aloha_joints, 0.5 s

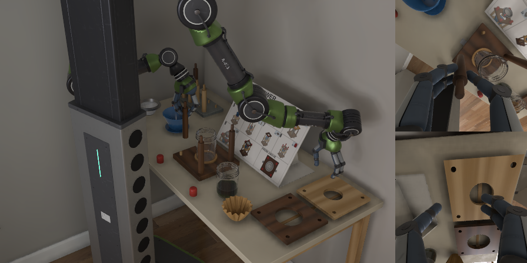R joints 52 23 60 32 -106 58, 416 -567 100, -2 -2 -100, -30 -95 2, 74, tips 0 -46 146, 12 45 147, -12 45 147. L joints -42 -20 128 21 -75 147, 282 -7 211, 0 2 -100, 26 -97 -2, 14, tips 0 16 145, 12 -15 147, -12 -15 146. Torso joints 749. Base. Camera -1065 -1110 1170, 68 52 -52, 61 -79 0
[-0.727, -0.352, 2.237, 0.362, -1.301, 2.564, 0.11, 0.000, 0.016, 0.145, 0.012, -0.015, 0.147, -0.012, -0.015, 0.146, 0.910, 0.404, 1.054, 0.556, -1.850, 1.016, 0.58, 0.000, -0.046, 0.146, 0.012, 0.045, 0.147, -0.012, 0.045, 0.147, 0.749, 0.000, 0.000, 0.000]

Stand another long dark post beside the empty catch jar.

[-0.832, -0.420, 2.162, 0.359, -1.152, 2.562, 0.00, 0.000, 0.004, 0.140, 0.012, -0.003, 0.142, -0.012, -0.004, 0.142, 0.910, 0.406, 1.051, 0.556, -1.848, 1.015, 0.58, 0.000, -0.046, 0.146, 0.012, 0.045, 0.147, -0.012, 0.045, 0.147, 0.749, 0.000, 0.000, 0.000]
